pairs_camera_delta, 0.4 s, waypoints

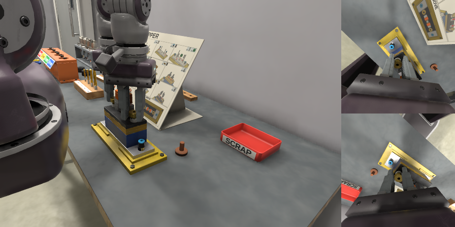R -87 1 475, -5 90 43, -99 -10 10, 24. L -148 -46 567, -6 91 42, 99 11 -9, 24. Base. Camera 317, 6 -91 -42

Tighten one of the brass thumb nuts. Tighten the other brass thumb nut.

R: position x=+7 y=-1 z=+1 rotation rx=+2.3 ry=-34.6 rz=-15.9 grip=+15 | L: position x=-7 y=+0 z=-1 rotation rx=+2.3 ry=-34.9 rz=-16.1 grip=+15 | base forward=+0 left=+0 turn_left=+0.0
